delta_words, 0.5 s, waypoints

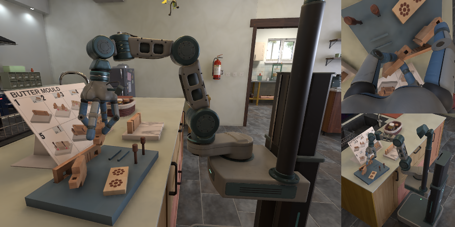R -238 190 546, -6 99 -14, -98 -8 -18, 13, tips 0 -16 156, 111 0 148, 0 16 157, -110 0 149. Base. Camera 323, 0 24 97, 100 0 0

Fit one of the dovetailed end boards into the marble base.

R right 29 up 63 away 100 tipaway 11 ccw 19 tipleft 15 close 13t500518490i487500508m500470480r511500506 B500500500
